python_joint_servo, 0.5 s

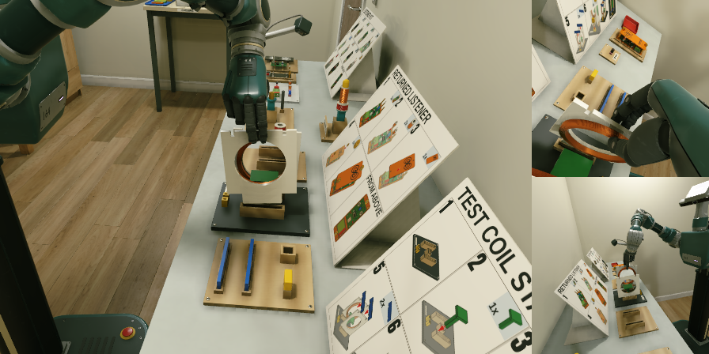R joints 128 14 -124 95 -70 102 -17, 511 -84 202, 11 -2 -99, -13 -99 0, 9, tips 14 35 125, 23 59 125, 6 59 126, -10 43 56, -22 42 51. Torso joints 656. Base. Camera 460 -763 526, 8 85 -52, 100 -7 4
arm.servo_j([2.231, 0.251, -2.163, 1.665, -1.225, 1.778, -0.288])
arm.gripper.move(0.009)
arm.move_thumb(0.014, 0.035, 0.125)
arm.move_index(0.023, 0.059, 0.125)
arm.move_middle(0.006, 0.059, 0.126)
arm.move_ring(-0.010, 0.043, 0.056)
arm.move_little(-0.022, 0.042, 0.051)
torso.move(0.656)
base.move(0.000, 0.000, 0.000)

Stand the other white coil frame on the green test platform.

arm.servo_j([2.224, 0.246, -2.163, 1.665, -1.225, 1.773, -0.276])
arm.gripper.move(0.000)
arm.move_thumb(0.015, 0.053, 0.118)
arm.move_index(0.022, 0.051, 0.122)
arm.move_middle(0.005, 0.051, 0.122)
